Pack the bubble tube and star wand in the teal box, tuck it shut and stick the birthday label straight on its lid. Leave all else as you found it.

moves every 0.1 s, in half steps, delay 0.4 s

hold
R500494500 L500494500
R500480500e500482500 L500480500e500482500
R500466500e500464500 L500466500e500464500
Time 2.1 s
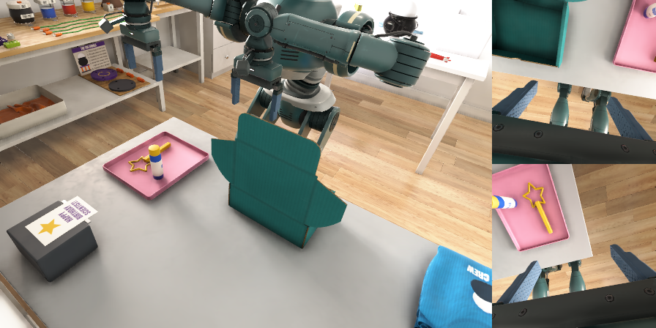C539 R433598466499600500421500561110e420553539 L512601429500600500420500561110e583555406

R500460500e500456500 L500460500e500456500
R500470500e500466500 L500468500e500466500
R500482500e500482500 L500482500e499482499
hold
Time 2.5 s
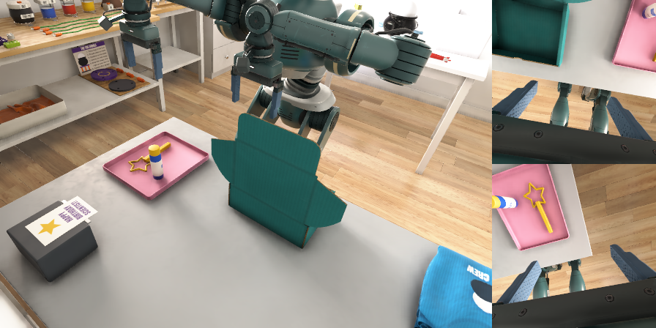C539 R433593466500600499421500561110e420549539 L512597429500600500420500561110e583552406

R500500500
hold
hold
hold
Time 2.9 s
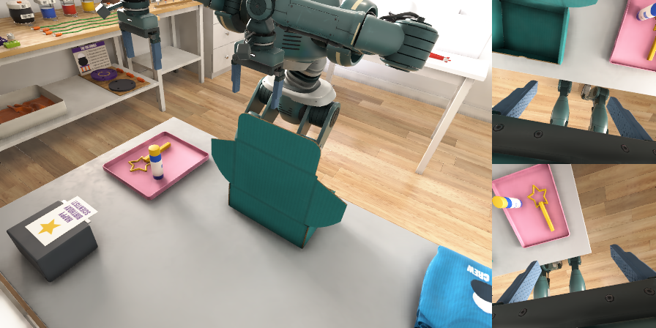C539 R433589466499600500421500561110e419545539 L512592429500600500420500561110e583547406

B500503501
B500508504
B500515509
B501521512
B501527515
B501531517
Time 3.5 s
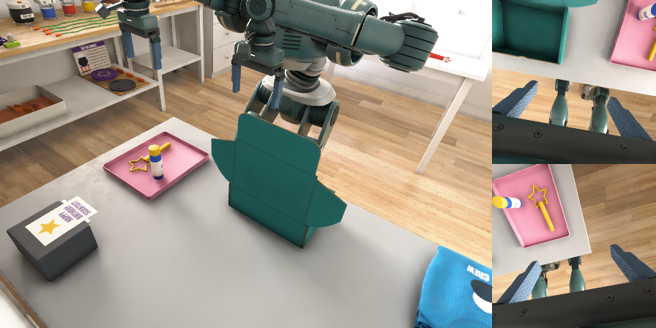C539 R433589465500600499421500561110e420545537 L513592428501600500420500560110e585547405

B501534520
B501535520
B500536520
B500535519
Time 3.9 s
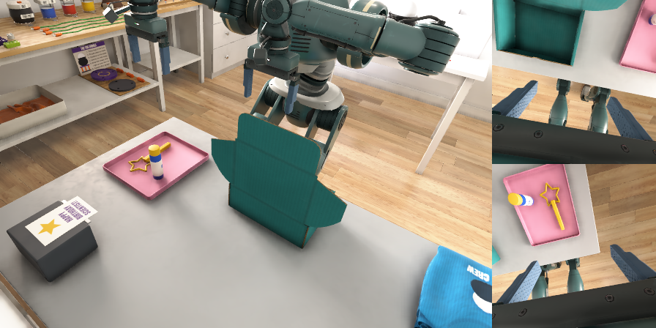C539 R443589455500600499419500558110e428545526 L523592421501600500418500557110e598547400

B501532519
B501528517
B501523513
B500518510
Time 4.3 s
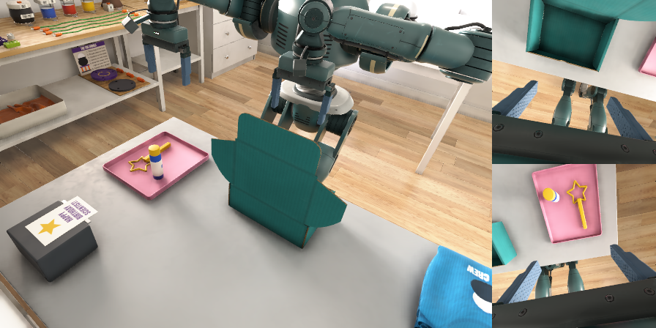C539 R459589440500600500415500553110e440545510 L541592411500600500415500553110e617547394

B500512506
hold
hold
hold
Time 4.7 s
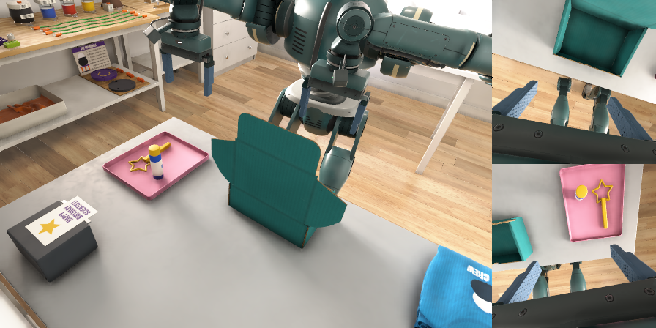C539 R472589429499600500413500549110e449545499 L556592404500600500413500549110e631547391

hold
hold
hold
L499500501501500501500
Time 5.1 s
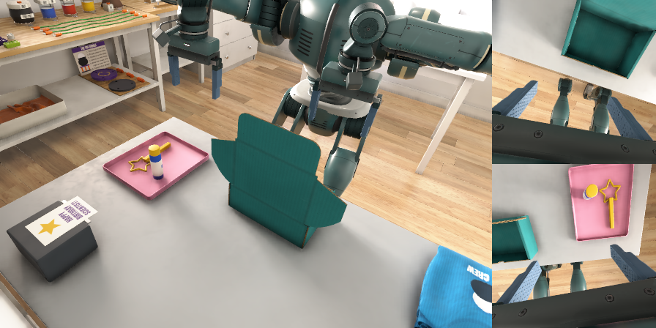C539 R474589428500600499413500549110e450545498 L558592403500600500412500548110e632547390

L496502507506498503500
L492502514511496505500
L488502522517496508500e506504500
L484502529523494511500e508504500
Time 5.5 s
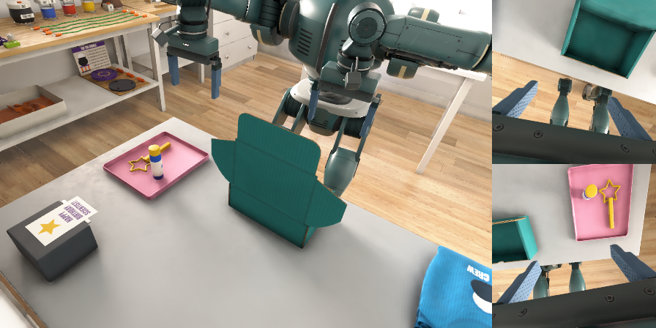C539 R474589428500600499413500549110e450545498 L558592403500600501412500548110e632547390

L480500536529490513500e508508500
L474496542534488516500e511510500
L469488545539484517500e514512500
L463480545544480520500e514514500
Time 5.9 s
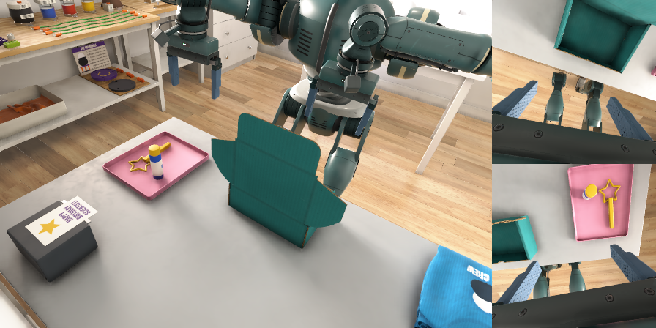C539 R474589427500600499413500549110e450545498 L556593407495599512411490545110e633548390

L457470545550476523500e517518500
L453458541554472524500e518514501
L449444531559466525500e523514502
L444434519564460525500e523520502
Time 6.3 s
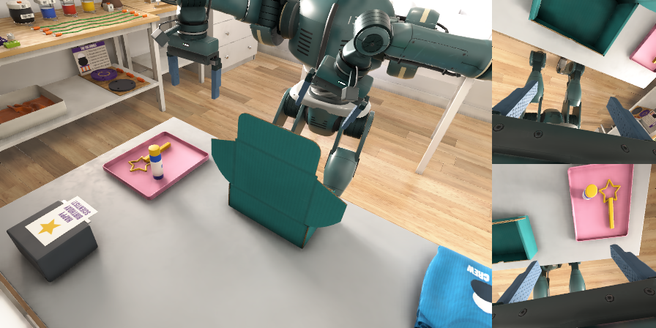C539 R474589428500600499413500549110e450545498 L549590416480591537409468528110e635551390

L442424497569456524500e526524502
L441414475571450523500e524520504
L442408448576444522500e524524504
L450412419578440519500e526524505
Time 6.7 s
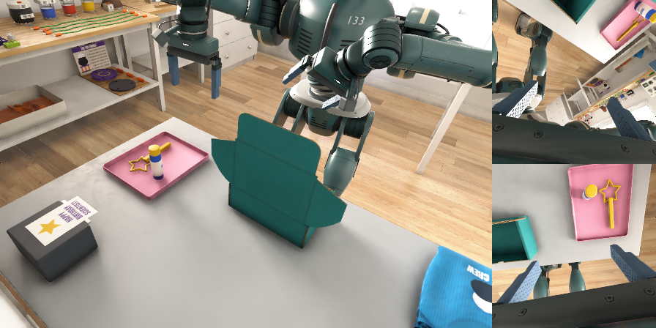C539 R474589428500600499413500549110e450545498 L538579423453563562415449488110e640554391

L459422389581436516500e527524506
L471436359585432512500e529524508
L487458336588430509500e527520509
L506486319589428505500e529520511
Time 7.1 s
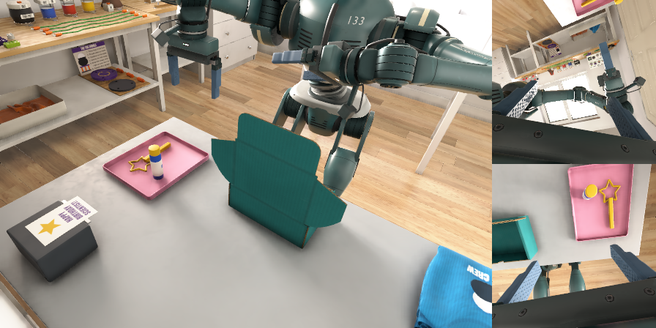C539 R474589427500600499413500549110e450545498 L527561413422520559438459433110e644558391

L527520305591426500500e530522509
L550552305593426497500e533522512
L570584318595428493500
L587614338596430489500
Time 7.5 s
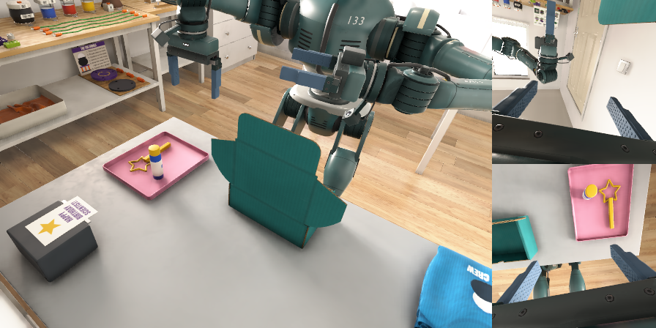C539 R474589427500600499413500549110e450545498 L523552380402490516483511402110e650562393

L598624367595434490500e526520513
L596614401592440490500e520520511
L585594437589448493500e513510507
L571568465583454496500e501504501
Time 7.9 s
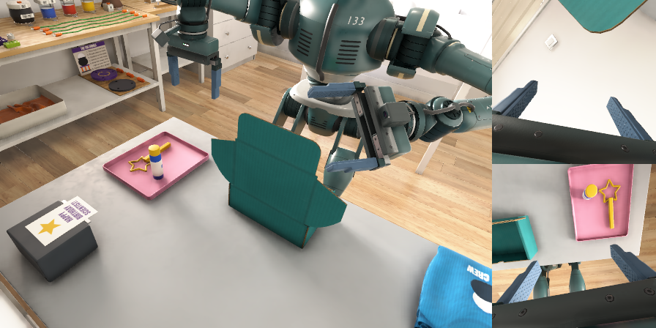C539 R474589427500600499413500549110e450545498 L537568342408504460531570436110e656565396

L565554487578460494500e500502500
L558548505573468489500e494500497
L552542521570474490500
L542532537568480490500
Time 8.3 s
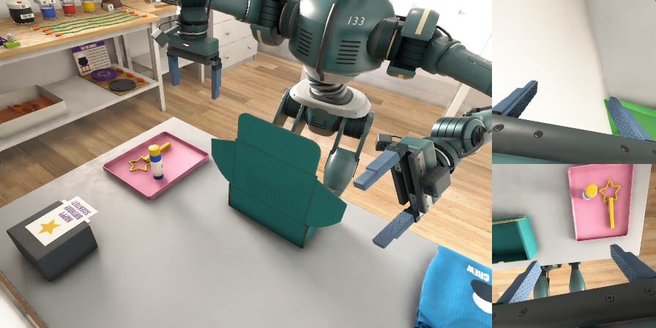C539 R474589427500600499413500549110e450545498 L555588327429541442547588505110e659568397

L538522550563488491500
L533512559561492491500
L530504564556496493500e493504496
L526494566551500493500
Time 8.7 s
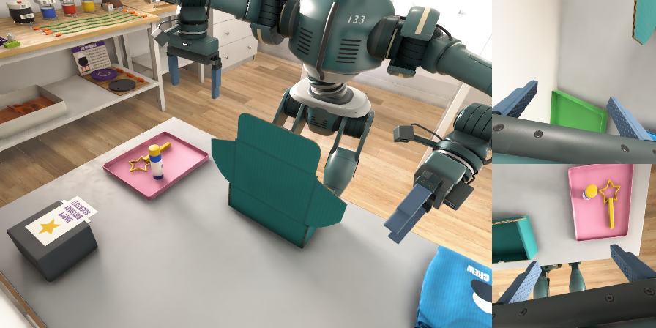C539 R474589427500600499413500549110e450545498 L566597331443571459546569555110e658568397

L524490564547504494500
L522482562544506495500
L519480556540508496500
L517478549532510498500
